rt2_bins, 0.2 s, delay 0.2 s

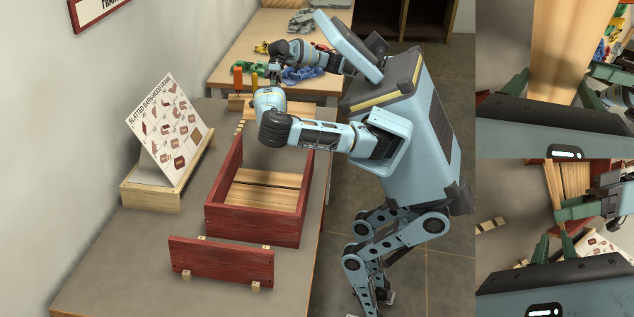R 536 -78 255, -10 67 -74, -12 73 68, 24. L 492 -22 218, 12 -70 -70, 12 -69 72, 91. Base. Camera -59 1610 1117, 35 -76 -55, -92 -39 -3

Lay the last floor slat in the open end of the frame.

0 147 101 110 101 123 128 198 128 128 114 139 129 128 77 128 128 128
